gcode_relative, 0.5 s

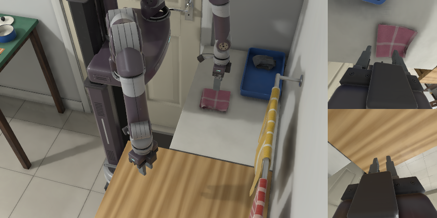R 212 -501 952, 0 -1 -100, -41 -91 0, 24. L 376 54 872, -2 -8 -100, -1 -100 8, 61. Base. Camera 504 -1157 2070, -20 63 -75, 96 26 -4

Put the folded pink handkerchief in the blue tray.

T2 G91 G1 X0.4 Y-1.1 Z-45.4 A0.2 B0.1 C2.6 S61.2
